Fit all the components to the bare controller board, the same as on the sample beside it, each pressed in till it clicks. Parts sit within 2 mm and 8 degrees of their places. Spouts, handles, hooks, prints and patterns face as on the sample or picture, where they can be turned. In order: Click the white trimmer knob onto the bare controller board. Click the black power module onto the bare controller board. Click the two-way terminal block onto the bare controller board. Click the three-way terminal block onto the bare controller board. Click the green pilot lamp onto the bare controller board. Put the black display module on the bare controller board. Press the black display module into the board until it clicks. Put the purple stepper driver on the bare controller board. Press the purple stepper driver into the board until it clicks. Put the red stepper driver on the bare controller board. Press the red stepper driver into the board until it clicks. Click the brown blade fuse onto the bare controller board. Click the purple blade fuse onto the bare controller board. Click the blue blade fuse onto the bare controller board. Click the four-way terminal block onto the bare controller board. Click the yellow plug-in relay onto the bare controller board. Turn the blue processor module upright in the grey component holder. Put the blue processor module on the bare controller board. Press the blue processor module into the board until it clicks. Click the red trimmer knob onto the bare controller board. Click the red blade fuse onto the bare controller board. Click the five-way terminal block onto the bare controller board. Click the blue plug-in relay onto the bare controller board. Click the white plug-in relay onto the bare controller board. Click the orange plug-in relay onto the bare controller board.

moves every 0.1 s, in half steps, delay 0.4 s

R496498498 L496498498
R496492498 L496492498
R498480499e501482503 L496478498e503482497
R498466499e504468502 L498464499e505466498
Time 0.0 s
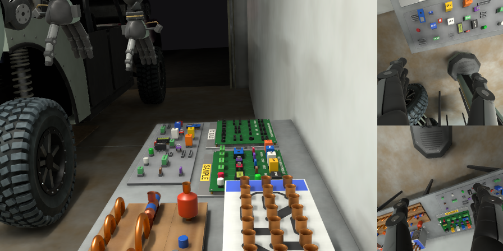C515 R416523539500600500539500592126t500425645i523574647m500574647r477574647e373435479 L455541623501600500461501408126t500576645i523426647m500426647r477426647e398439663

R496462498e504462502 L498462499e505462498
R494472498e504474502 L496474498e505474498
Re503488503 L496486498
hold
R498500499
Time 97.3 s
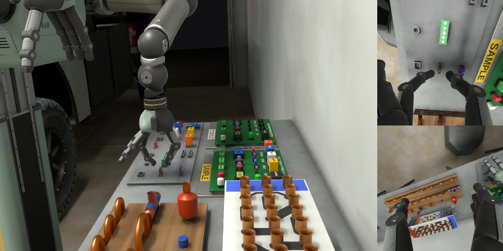C515 R436515447500600500537500593126t500425645i523574647m500574647r477574647e364437434 L476595521502600501600498491022t500521645i523398629m500481646r477398629e494491583

L499514502t500496500m500504500
L499508502t500496500m500504500
Lt500496500m500504500
Lt500496500m500504500
Lt500496500m500504500
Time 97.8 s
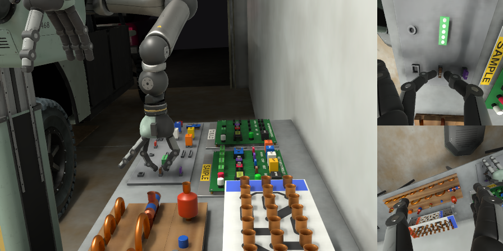C515 R436515447500600500537500593126t500425645i523574647m500574647r477574647e364437434 L475600521501600500599499487011t500516645i523397629m500486646r477398629e494493583

Lt500499500m500501500
L498494504t500492497i500502501m500513494r500501501
L502476505t500484492i500505504m500525486r500504504
L512458513500502500500t500479488i500506505m500532479r500507506
L536456543i500506505m500531480r500507506
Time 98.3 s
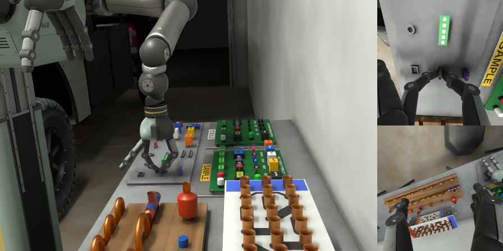C515 R436515447500600500537500593126t500425645i523574647m500574647r477574647e364437434 L475601521502600500599498487003t500511645i523397629m500490647r477398629e494494582

L563466573501500503500t500479489i500506505r500507505
L579480591500498504500i500507505m500531480r500507505e525470592
L589492599500498504500t500480489i500507505
L587498598500500504500i500507504r500506504
L588498597500500504500i500506504r500505503
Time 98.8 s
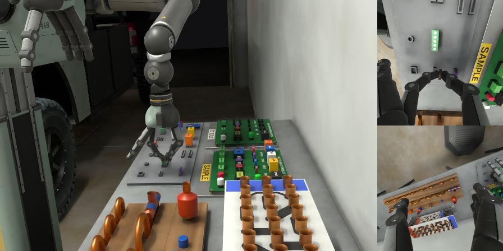C515 R436515447500600500537500593126t500425645i523574647m500574647r477574647e364437434 L481593526501600500599499486000t500509644i523404635m500492646r477404635e497489588

L589498599500500504500i500505503
L589498599500500504500i500505503r500503502
L587498598503500503500i500502501r500503502e496490552
L590500602503500503500e496486542
L591500600501498503500i500501500r500501500
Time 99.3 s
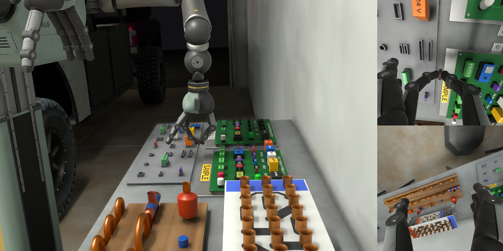C515 R436515447500600500537500593126t500425645i523574647m500574647r477574647e364437433 L506591552497600501599504487000t500509644i523414641m500492646r477413641e502484613

L586498596500498504500
L580498589i500502501
L573502582501500503500i500503501r500502501
L559508567r500504502
L545514553
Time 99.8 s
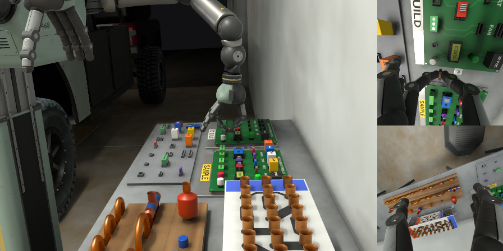C515 R436515448500600500537500593126t500425645i523574647m500574647r477574647e364438433 L531591578493600502599508488000t500509644i523418643m500492646r477417643e501481629

L526518530500500500500i500502501
L511518515
L502510505
hold
hold
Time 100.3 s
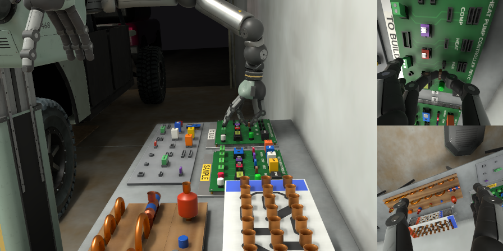C515 R436515448500600500537500593126t500425645i523574647m500574647r477574647e364438434 L548593596490599503599510488000t500509644i523421644m500492646r477420644e501484630

hold
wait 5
L496502500
L496506500
L496508500
L497506501
